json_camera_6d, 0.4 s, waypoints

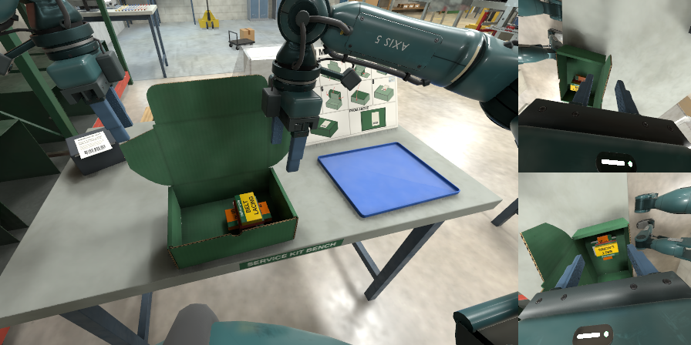R 46 -41 423, -5 76 65, 26 64 -73, 78. L -240 -79 401, 14 72 68, -30 -62 72, 40. Base. Camera 1249, 0 -75 -66
{"right": {"position": [0.046, -0.041, 0.423], "rotation": [0.964, -0.133, 0.230, 0.261, 0.636, -0.726], "gripper": 0.078}, "left": {"position": [-0.240, -0.079, 0.401], "rotation": [-0.944, 0.301, -0.134, -0.301, -0.620, 0.724], "gripper": 0.040}, "base": [0.000, 0.000, 0.000]}

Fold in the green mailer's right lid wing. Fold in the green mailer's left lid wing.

{"right": {"position": [0.087, -0.120, 0.439], "rotation": [0.960, -0.096, 0.262, 0.262, 0.633, -0.729], "gripper": 0.070}, "left": {"position": [-0.240, -0.079, 0.402], "rotation": [-0.944, 0.303, -0.132, -0.301, -0.624, 0.721], "gripper": 0.040}, "base": [0.000, 0.000, 0.000]}
